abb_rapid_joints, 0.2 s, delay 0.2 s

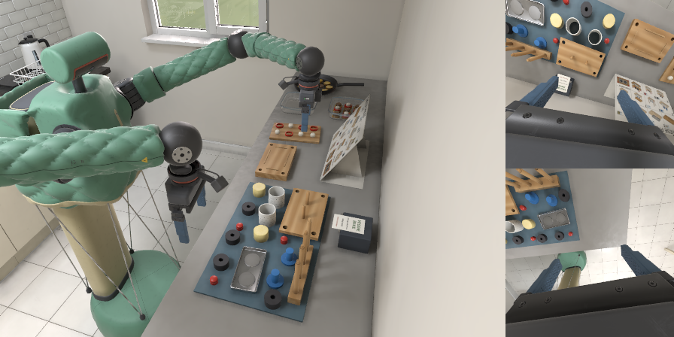R joints -14 124 24 106 123 -86 27, 653 -489 1312, 0 0 -100, 0 -100 0, 110. L joints 111 27 -94 80 -72 98 -126, 866 72 1286, 0 0 -100, 0 100 0, 110. Torso joints 690. Base. Camera 926 -1037 1900, -18 78 -60, 98 21 -3
T_ROB_R: MoveAbsJ [-14.1,124.0,23.6,106.5,123.1,-86.2,26.8], vmax, fine, tool0;
T_ROB_R: g_MoveTo 110.0;
T_ROB_L: MoveAbsJ [111.2,26.8,-94.3,80.4,-72.5,98.1,-125.8], vmax, fine, tool0;
T_ROB_L: g_MoveTo 110.0;
Set_torso [689.5];
Set_base [0.0,0.0,0.0];

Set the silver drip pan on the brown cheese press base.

T_ROB_R: MoveAbsJ [-14.1,124.1,23.7,106.5,123.1,-86.2,26.8], vmax, fine, tool0;
T_ROB_L: MoveAbsJ [111.2,27.0,-94.3,80.5,-72.5,98.1,-125.9], vmax, fine, tool0;
Set_base [-4.1,-85.1,-0.1];
